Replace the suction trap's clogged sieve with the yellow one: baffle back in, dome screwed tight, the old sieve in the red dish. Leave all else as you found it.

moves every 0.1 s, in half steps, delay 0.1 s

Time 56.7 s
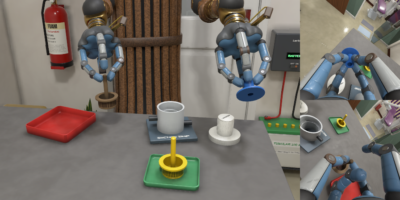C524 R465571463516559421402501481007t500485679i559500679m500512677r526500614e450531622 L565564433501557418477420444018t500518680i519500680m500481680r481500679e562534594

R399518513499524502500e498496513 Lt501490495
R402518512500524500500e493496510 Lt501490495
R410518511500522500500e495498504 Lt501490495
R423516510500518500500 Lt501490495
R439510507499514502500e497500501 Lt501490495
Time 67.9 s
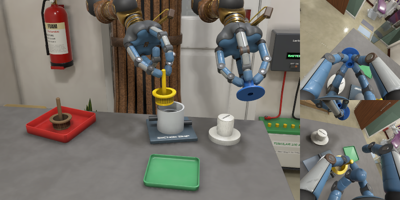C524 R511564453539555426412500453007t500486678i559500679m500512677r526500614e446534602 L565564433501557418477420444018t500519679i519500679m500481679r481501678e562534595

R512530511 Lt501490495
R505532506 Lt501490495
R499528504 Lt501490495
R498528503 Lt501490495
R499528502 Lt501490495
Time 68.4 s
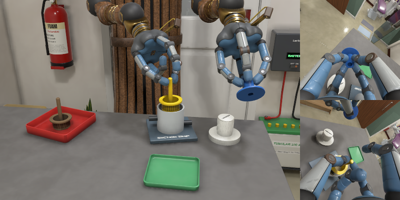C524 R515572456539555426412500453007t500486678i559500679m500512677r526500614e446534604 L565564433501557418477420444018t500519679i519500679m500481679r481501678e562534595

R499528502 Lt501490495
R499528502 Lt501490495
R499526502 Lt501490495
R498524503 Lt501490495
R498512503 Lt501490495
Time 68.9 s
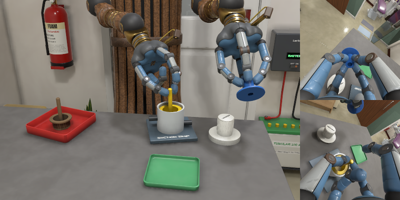C524 R515580456540555426412500453007t500486678i559500679m500512677r526500614e446534604 L565564433501557418477420444018t500519679i519500679m500481679r481501678e562534595

Lt501490495
Lt501490495
Lt501490495i486500493
Rt500494500m500504501 Lt501490495
Lt501490495
Rt500494500 Lt501490495
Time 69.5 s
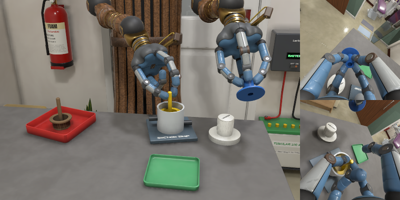C524 R515582456540555426412500453008t500485678i559500679m500513678r526500614e446534604 L565564433501557418477420444018t500519679i519500679m500481679r481501678e562534595

Rt500494500m500504501 Lt501490495
R501500503t500493500m500504501 Lt501490495
Rt500493500m500504500 Lt501490495
Rt500494501m500504500 Lt501490495i485500492
R499498502t500496501m500504500 Lt501490494
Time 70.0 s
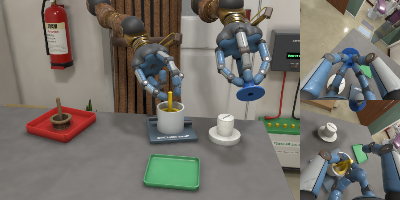C524 R515582456540555426412500453025t500474678i559500679m500519679r526500614e446534604 L565564433501557418477420444018t500519679i519500679m500481679r481501678e562534595

Rm500504500 Lt501490494
Rm500504500 Lt501490495
Rm500504500 Lt501490495
Rm500504500 Lt501490495
Rm500505500 Lt501489495
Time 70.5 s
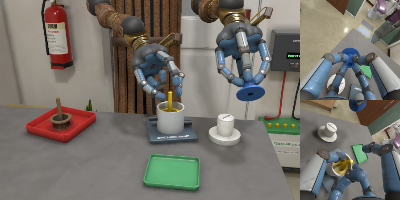C524 R515582456540555426412500453034t500470679i559500679m500524678r526500614e446534604 L565564433501557418477420444018t500519679i519500679m500481679r481501678e562534595

R498496503 L495498504503500499500t501489495
R491480516 L479496510512502496500t501490495
R484462527 L460494516523504494500t501490494
R478454531 L449492521532506493500t501489494m501516491r511501495
R474456528 L448494523533508494500t501488494i483500491m502518490r513501494
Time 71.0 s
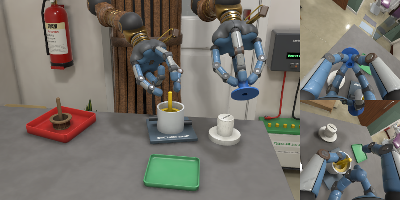C524 R514578459539555426412500453039t500470679i559500679m500529678r526500614e446534608 L560564435501564424474426437018t500519679i519500679m500481679r481501678e560533592

R462470513 L449494521533508494500t502487493i481500489m502520488r515501492
R445482491500504500500 L449496521535508495500t502486493m501521488
R427490476502512501500 L449496521535508495500t502486492
R411490468503518499500 L449496521535508495500t502486493
R405492466504520501500 L449494521534508497500t502486493i481499490
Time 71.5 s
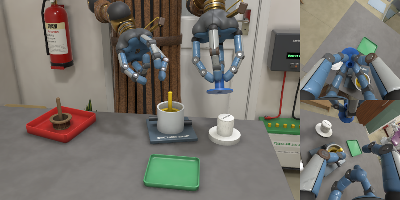C524 R500571460536555425410500456039t500470679i559500679m500529678r526500614e446533613 L546564441501584446465450421017t500518679i519500679m500481679r482500678e554531580

R405490466503522502500 L449494521534510497500t502486493
R405490466502522501500 L451496522534510497500t502486493m501520489
R403490465502522501500 L451494522534508499500t502486493i480499489
R404490463502522501500 L449494521534510499500t502486493
R404490463502524501500 L449496521533510498500t502486492
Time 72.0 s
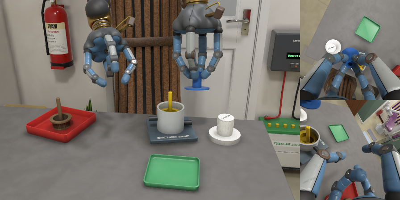C524 R473569450521557421403501475039t500470679i559500679m500529678r526500614e446533610 L533563448500597475457477413017t500518680i519500679m500481679r482500678e546525565

R405492466502524501500 L451496522532510500500t502486492
R406492467501522503500 L453496523529508500500t502486492
R416492471501520503500 L456494521517504500500t502486492i481499489
R428492475500518500500 L466496518t502487492
R442490479499514502500 L481498514t502488494i483499491m500518490r512502494
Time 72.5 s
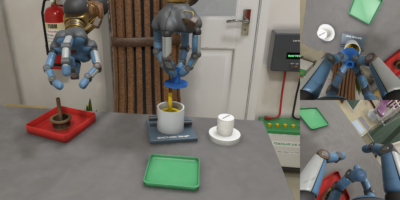C524 R447567441504559419400500495039t500470679i559500679m500529678r526500614e445534602 L519563454501600499450500414017t500518679i519500679m500481679r482500678e538518554

R459494486499510502500 Lt502490495i486499493m500515492r509502495
R480496494500506500500 Lt502490495i485499492
Lt502490495
Lt502489495r510501495
Lt502489495
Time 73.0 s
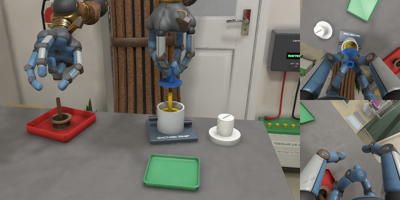C524 R436566437498559419400501503039t500470679i559500679m500529678r526500614e444534598 L517563456501600500450500414018t500519680i519500679m500481679r481501679e537518555

Lt502489494
Lt502489494
R503498502 Lt502489494
R505498503 Lt502490494
Lt502490494
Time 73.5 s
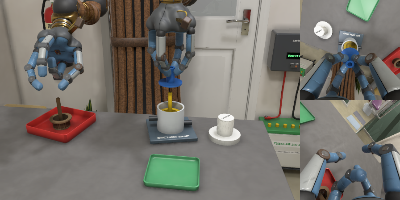C524 R436566437498559419400501503039t500470679i559500679m500529678r526500614e444534598 L517563456500600500450500414018t500518680i519500679m500481679r481501679e537518555

Lt502489494
Lt502489495
Lt502489495
L502508501t502489495
L502524501t502489494
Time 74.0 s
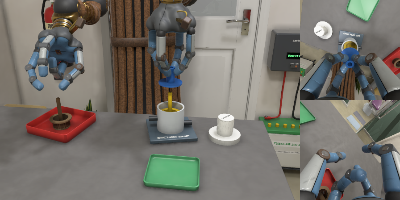C524 R437566437498559419400500503039t500470679i559500679m500529678r526500614e444534598 L517563456500600500450500414018t500518680i519500679m499481679r481501679e537518555

L503534502t502489494
L503536502t502489494
L503534502t502490494
L502532504t502489494m501516491r511501494
L501534503t502489494i485500492m501515492r510501495
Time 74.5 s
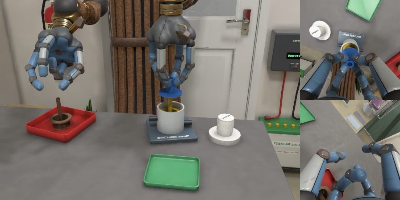C524 R437566437498559419400500503039t500470679i559500679m500529678r526500614e444534598 L517572455501600500450500414018t500518679i519500679m499481679r481501679e538519556

L501534503t502489495
L502534501t502489494m501516491r511501494
L503532502t502489495m501515492r510501495
L502530504t502489494m501516491r511501494
L501528503t502489494m501515492r510501495
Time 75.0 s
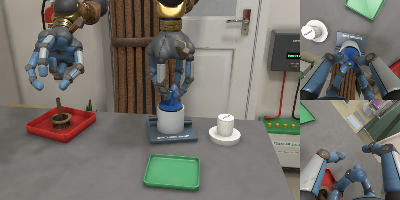C524 R437566437498559419400500503039t500470679i559500679m500529678r526500614e444534598 L517582455501600500450501414018t500518679i519500679m500481679r481501679e539520557

L501522503t502489494
Lt502489494
Lt502489494
Lt502489495
Lt502489495
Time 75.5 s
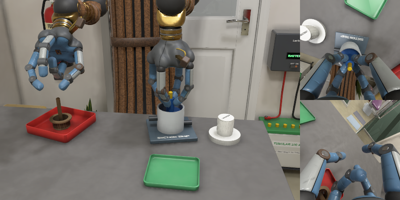C524 R437566437498559419400500503039t500470679i559500679m500529678r526500614e444534598 L517586455501600500450500414018t500518679i519500679m500481679r481500679e539520558

Lt501495497i492500496m500508496r505500497
Lt500500499i499500500m500501500r501500500
L503496502t500501500i501500500m500499500r499500500
L503494502t500501500i502500500m500498500r499500500
L501484503t500502499i502500499m500498499r498500499
L501464503t500503499i502500499m500498499r497500499
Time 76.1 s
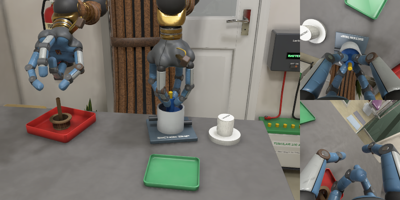C524 R437566437498559419400500503039t500470679i559500679m500529678r526500614e444534598 L517586455500600500450500414022t500520680i521500680m500479680r479500679e539520558

L504448501t500508500i508500500m500493500r492500500
L510442500t500512500i512500500m500488500r487500501
L524450497t500516500i516500500m500484500r483500501
L543466493502498501500t500517500i518500500m500482500r481500501
L565488487502492501500t500512500i513500500r488500500
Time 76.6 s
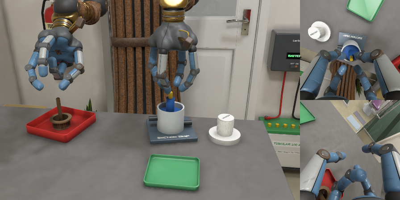C524 R437566437498559419400501503039t500470679i559500679m500529678r526500614e444534598 L519574455500600499450500414045t500533679i532500679m500468679r468500679e539520557

L585506483500484500500
L596520481500480500500
L597534482500480500500
L587540482498480499500
L575542486498482499500
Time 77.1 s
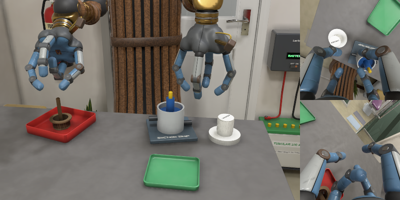C524 R437566437498559419400500503039t500470679i559500679m500529678r526500614e444534598 L541576449500600500463500407070t500545679i545500679m500455679r456500679e545519553

L560538490498486499500
L546530493498492499500
L529518496498496499500
L513506499
hold
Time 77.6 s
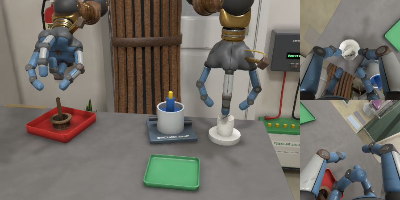C524 R437566437498559419400500503039t500470679i559500679m500529678r526500614e444534598 L556586446500600500473500404070t500545679i545500679m500455679r456500679e549518550

hold
hold
hold
L501522503t500494500i495500500m500506500r505500500
L501546503
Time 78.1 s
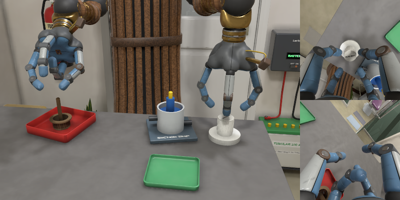C524 R437566437498559419400500503039t500470679i559500679m500529678r526500614e444534598 L557586446500600500473500404070t500545679i545500679m500455679r456500679e549518550

L501556503t500494500i495500500m500506500r505500500
L499552502t500494500i495500500m500506500r505500500
L499544502t500494500i495500500m500506500r505500500
L501532503t500494500i495500500m500506500r505500500
L501516503t500494500i495500500m500506500r505500500
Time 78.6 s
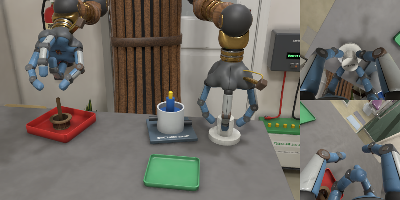C524 R437566437498559419400500503039t500470679i559500679m500529678r526500614e444534598 L557600446500600500473500404052t500535679i538500679m500464679r463500679e550518549

Lt500494500i495500500m500506500r505500500
Lt500494500i495500500m500506500r505500500
Lt500500499i495500500m500502499r506500500
Lt500500499i499500500r506500500
Lt500491496i491500496m500512495r508500496
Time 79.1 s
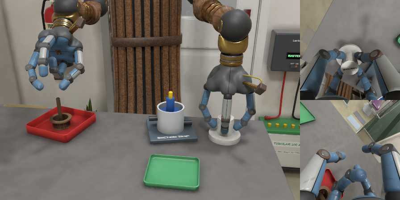C524 R437566437498559419400500503039t500470679i559500679m500529678r526500614e444534598 L557602446500600500473500404042t500530680i532500680m500469680r469500679e550518549

Lt500478490i474500486m500529485r525500486
Lt500469483i460500474m500542473r538500474
Lm500542473r538500475
Lt500471483i461501475m501543473r538500475
Lt500470482i460501474m501543472r539500474
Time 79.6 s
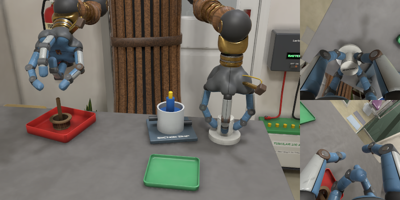C524 R437566437498559419400500503039t500470679i559500679m500529678r526500614e444534598 L557602446500600500473500404038t500528679i530499678m499470679r472500678e550518550

Lm501544471r539500473
L501486503500502500500t500469481i458501472m501545470r540500472
L501462503500504500500m501546469r541500471
L495446504500506500500t500468480i457501471m501546468r542500471
L487442508500508500500i457501470
L473438515500510500500
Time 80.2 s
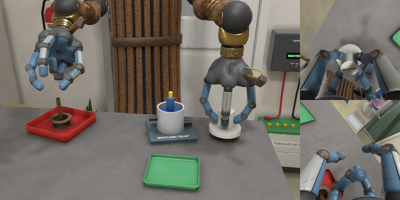C524 R437566437498559419400500503039t500470679i559500679m500529678r526500614e444534598 L556595446500600499471499404038t500528679i530500678m499470679r472500678e550518551

L456430521503510499500
L443426526503512499500
L436426529502512501500
L431432533502512501500
L425440536503512499500
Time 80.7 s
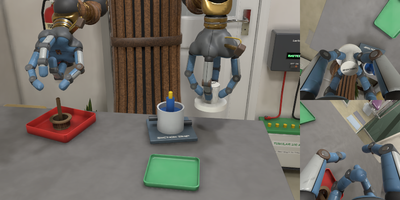C524 R437566437498559419400500503039t500470679i559500679m500529678r526500614e444534598 L544577452500600499461499408038t500528679i530499678m499470679r472500678e546521556

L423452534503512499500
L427468532502512501500
L436482529502510501500
L450492524502506501500
L469496517502504501500
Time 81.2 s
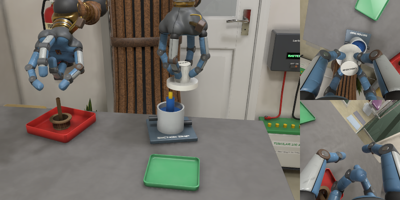C524 R437566437498559419400500503039t500470679i559500679m500529678r526500614e444534598 L524565460500600499451500413038t500528679i530499678m499470679r472500678e541522561

hold
L499498504
hold
L502498501
L499502494
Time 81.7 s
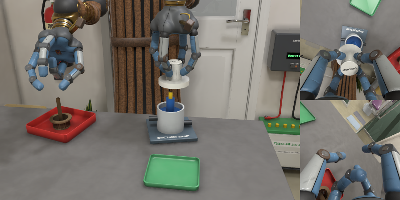C524 R437566437498559419400500503039t500470679i559500679m500529678r526500614e444534598 L519565462500600500449500414038t500528679i530499678m499470679r472500678e540522561

L492512480
L489520473
L491522474
L494526484
L496528492
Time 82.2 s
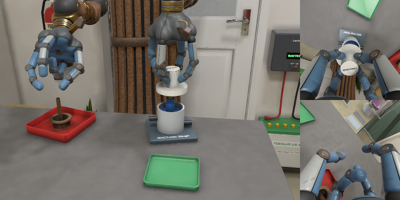C524 R437566437498559419400500503039t500470679i559500679m500529678r526500614e444534598 L517570457500600501449501414038t500528679i530499678m499470679r472500678e538520557

L499530497
L502534501
L501534503
L501530503
L502520501
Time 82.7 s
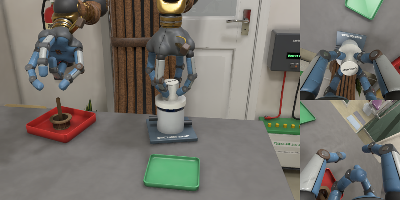C524 R437566437498559419400500503039t500470679i559500679m500529678r526500614e444534598 L516579456500600501449501414038t500528679i530499678m499470679r472500678e538520557

L503508502
hold
hold
L499498504500526500500
L499498504500556500500
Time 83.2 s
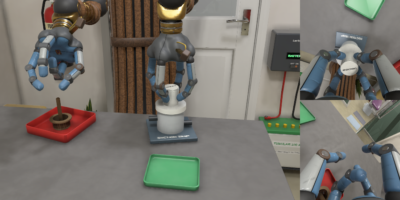C524 R437566437498559419400500503039t500470679i559500679m500529678r526500614e444534598 L517582455500600500449500414038t500528679i530500678m500470679r472500678e538520558

L499498504500580500500
L501498506500594500500
L501498506500600500500
L501498506500602500500m502546468r542499470
L501498506500602500500
